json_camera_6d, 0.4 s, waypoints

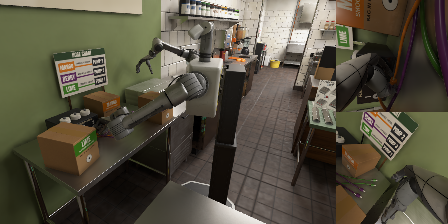R -188 -322 1618, -1 91 41, -96 -13 25, 104, tips 9 -10 133, 25 112 135, 7 113 135, -11 113 131. L -471 149 1349, -51 85 -12, 75 37 -55, 14, tips 15 -29 134, 16 -73 135, 7 -47 76, -11 -44 69. Base. Camera 709, 2 -91 -41
{"right": {"position": [-0.188, -0.322, 1.618], "rotation": [-0.285, 0.385, -0.878, -0.959, -0.128, 0.255], "gripper": 0.104, "thumb": [0.009, -0.010, 0.133], "index": [0.025, 0.112, 0.135], "middle": [0.007, 0.113, 0.135], "ring": [-0.011, 0.113, 0.131]}, "left": {"position": [-0.471, 0.149, 1.349], "rotation": [0.427, 0.370, 0.825, 0.747, 0.369, -0.553], "gripper": 0.014, "thumb": [0.015, -0.029, 0.134], "index": [0.016, -0.073, 0.135], "middle": [0.007, -0.047, 0.076], "ring": [-0.011, -0.044, 0.069]}, "base": [0.000, 0.000, 0.000]}

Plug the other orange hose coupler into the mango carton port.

{"right": {"position": [-0.188, -0.322, 1.618], "rotation": [-0.285, 0.386, -0.878, -0.958, -0.128, 0.255], "gripper": 0.104, "thumb": [0.009, -0.010, 0.133], "index": [0.025, 0.112, 0.135], "middle": [0.007, 0.113, 0.135], "ring": [-0.011, 0.113, 0.131]}, "left": {"position": [-0.472, 0.152, 1.348], "rotation": [0.440, 0.370, 0.819, 0.749, 0.352, -0.561], "gripper": 0.017, "thumb": [0.015, -0.026, 0.135], "index": [0.016, -0.073, 0.135], "middle": [0.007, -0.046, 0.079], "ring": [-0.011, -0.044, 0.071]}, "base": [0.000, 0.000, 0.000]}
